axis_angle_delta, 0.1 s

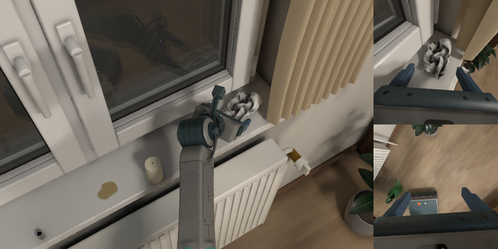R 725 -239 29, 0 0 -100, 0 -100 0, 110. L 836 464 61, 75 -25 -61, -32 -95 0, 90. Camera 229 412 916, 53 15 -83, 25 -97 -2

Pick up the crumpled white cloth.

right position: 0.0 0.0 0.0; rotation: 0.81 -0.59 -0.02 0.1
left position: 1.7 -1.2 -1.4; rotation: -0.35 -0.83 -0.43 1.2
